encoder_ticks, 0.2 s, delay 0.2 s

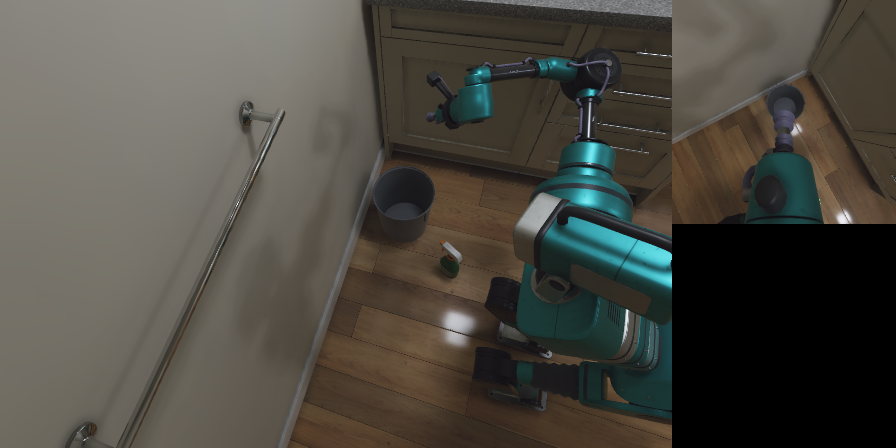R joints 41 100 22 119 -108 83 45, 462 -380 829, 59 -33 -74, -31 -94 17, 40. Torso joints 160. Camera 331 323 1710, 27 -36 -89, -93 -32 -16
2511,3182,2302,3397,825,2991,2562,40,160

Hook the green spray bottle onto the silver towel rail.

2398,2871,2423,3429,566,3076,2221,40,161
